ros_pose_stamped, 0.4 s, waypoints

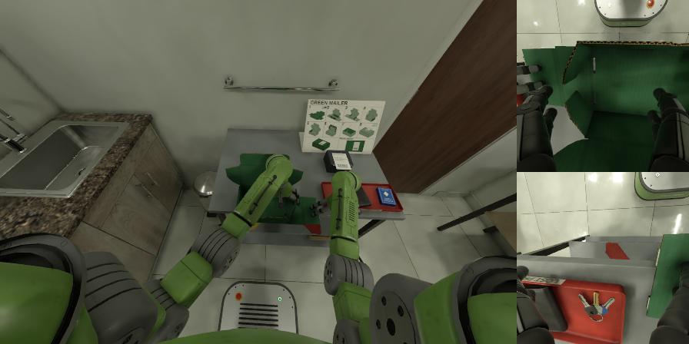R 472 -339 815, 1 -18 -98, -1 98 -18, 126, tips 18 -100 128, 18 103 128, -18 103 128, -18 -103 128. L 485 -81 878, 4 -13 -99, 0 99 -13, 126, tips 18 79 144, 18 -78 144, -18 -78 144, -18 78 144. Base. Camera 106 2 1573, 61 3 -79, 5 -100 0
right_pose: {position: {x: 0.4720, y: -0.3394, z: 0.8150}, orientation: {x: -0.004, y: 0.996, z: -0.092, w: 0.002}}
right_gripper: {position: 0.1261}
right_thumb: {thumb_x: 0.0180, thumb_y: -0.0998, thumb_z: 0.1276}
right_index: {index_x: 0.0184, index_y: 0.1026, index_z: 0.1282}
right_middle: {middle_x: -0.0184, middle_y: 0.1026, middle_z: 0.1283}
right_ring: {ring_x: -0.0184, ring_y: -0.1025, ring_z: 0.1284}
left_pose: {position: {x: 0.4849, y: -0.0807, z: 0.8778}, orientation: {x: 0.001, y: 0.998, z: -0.065, w: 0.021}}
left_gripper: {position: 0.1261}
left_thumb: {thumb_x: 0.0182, thumb_y: 0.0786, thumb_z: 0.1445}
left_index: {index_x: 0.0184, index_y: -0.0780, index_z: 0.1444}
left_middle: {middle_x: -0.0184, middle_y: -0.0776, middle_z: 0.1444}
left_ring: {ring_x: -0.0184, ring_y: 0.0776, ring_z: 0.1444}
base: {forward: 0.0000, left: 0.0000, turn_left: 0.000}

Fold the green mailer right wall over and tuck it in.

right_pose: {position: {x: 0.4708, y: -0.3393, z: 0.8105}, orientation: {x: -0.002, y: 0.994, z: -0.106, w: 0.000}}
right_thumb: {thumb_x: 0.0180, thumb_y: -0.1017, thumb_z: 0.1267}
right_index: {index_x: 0.0184, index_y: 0.1028, index_z: 0.1279}
right_middle: {middle_x: -0.0184, middle_y: 0.1026, middle_z: 0.1288}
right_ring: {ring_x: -0.0184, ring_y: -0.1028, ring_z: 0.1289}
left_pose: {position: {x: 0.4852, y: -0.0725, z: 0.8292}, orientation: {x: 0.002, y: 0.998, z: -0.057, w: 0.034}}
left_thumb: {thumb_x: 0.0182, thumb_y: 0.0777, thumb_z: 0.1450}
left_index: {index_x: 0.0184, index_y: -0.0783, index_z: 0.1443}
left_middle: {middle_x: -0.0184, middle_y: -0.0779, middle_z: 0.1442}
left_ring: {ring_x: -0.0184, ring_y: 0.0780, ring_z: 0.1442}
base: {forward: -0.0001, left: -0.0002, turn_left: 0.000}
